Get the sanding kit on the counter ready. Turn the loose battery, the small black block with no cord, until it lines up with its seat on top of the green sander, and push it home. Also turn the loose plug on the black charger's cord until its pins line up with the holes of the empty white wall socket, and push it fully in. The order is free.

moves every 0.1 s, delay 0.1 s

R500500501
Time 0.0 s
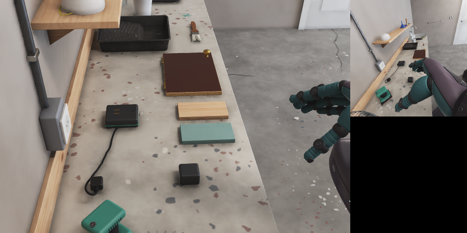C537 R551595370426566513506487599096t515488623i521606624m504606625r487607622l472604602e623551415

hold
Ri501500500r500489501l500498501
R501499502i502500500m501500500r500458494l502476507
R501499502m502500500r502436467l506446496
Rm502500500r503448447l507438468
Ri501500500r502475456l504461454
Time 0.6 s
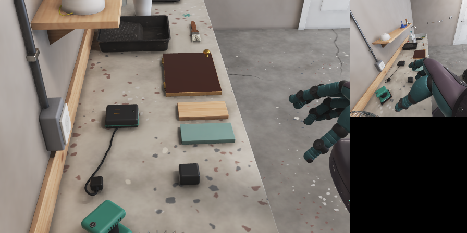C537 R551595370426566513506487599096t515488623i523605624m505606625r488564614l474578609e623551415

Rl502488463
Rl500501483
Rt500501500i500499500m500499500r500501495l501501494
R499504505t500512501i500487501m500488500
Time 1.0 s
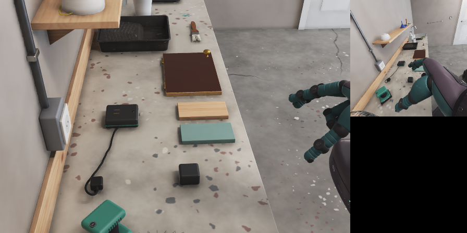C537 R551595370426566513506487599096t515488623i524605624m506606625r490539571l479539562e623551415

R497509510i500492501
R494519519499500499500t500507501i500494500m500489500
R490529529499499498500t500504500i500497500
R487539538498499497500t500506501i500496500r500500499
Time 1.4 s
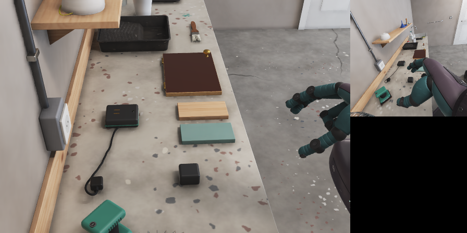C537 R550599373426566513506487599081t515498624i524596625m506594625r490540567l479539560e624551418

R486545544498499497500t500518501i500491501m500494500r500500497l500500498
R485548547498499497500t500506501i500497501m500496500r500500499l500499500
R485549548498499497500t500496499i500501500m500501500l500500501
R485550548498498496500r500500501l500500501
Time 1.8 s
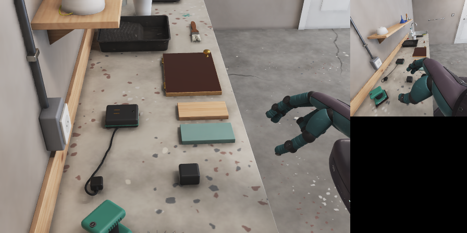C537 R546611385428568511504488599063t515511626i524589626m506589625r490540565l479539558e626551422

R485550549498498496500
R485550549498499496500
R484550549498499496500
R484550548498499497500
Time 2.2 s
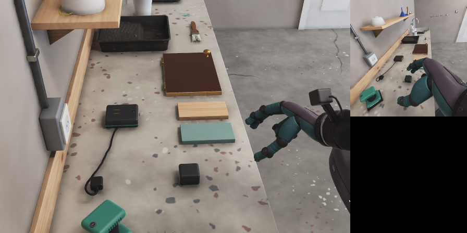C537 R541627400430571508502490600076t515501624i524592626m506592625r490540566l479539559e628551425

R484550548498499497500
R485550548498498497500
R485550548498498496500
R485550548
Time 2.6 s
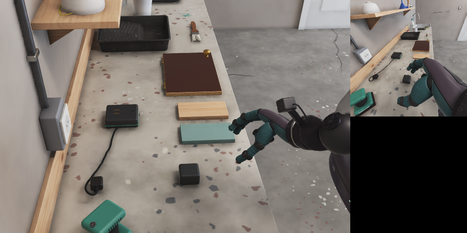C537 R536644415433574506500492600076t515501624i524592626m506592625r490540566l479539559e626551421

R484550548498499497500
R484550548498499497500e453509457
R484550548498499496500e445515456
R484550549498499496500
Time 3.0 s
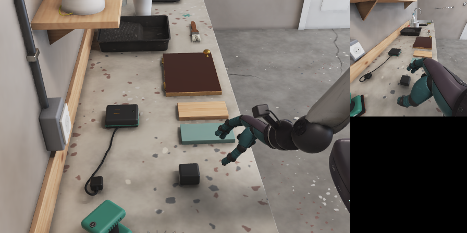C537 R530660430435576503498495600076t515501624i524592626m506592625r490540566l479539559e615552410

R485550549499499496500
R485551549499499496500
R485552548498499496500
R484552542497499496500
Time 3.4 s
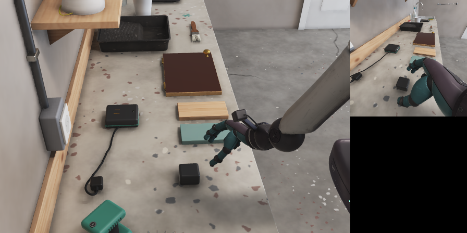C537 R525676445438579501497496600076t515501624i524592626m506592625r490540566l479539559e593559398

R483551535497498497500
R485545523498498497500
R488536513498499498500
R492524505
